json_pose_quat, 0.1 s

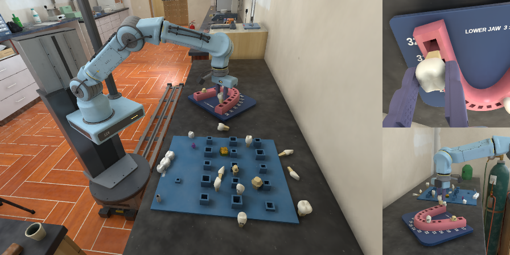R 643 284 98, 0 0 -100, -98 18 0, 28. Camera 1017 -368 491, -51 61 -61, 79 61 -6
{"arm": {"position": [0.643, 0.284, 0.098], "rotation": [0.001, 0.640, -0.769, 0.002], "gripper": 0.028}}

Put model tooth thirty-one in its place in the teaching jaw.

{"arm": {"position": [0.647, 0.307, 0.095], "rotation": [0.000, 0.676, -0.737, 0.002], "gripper": 0.001}}
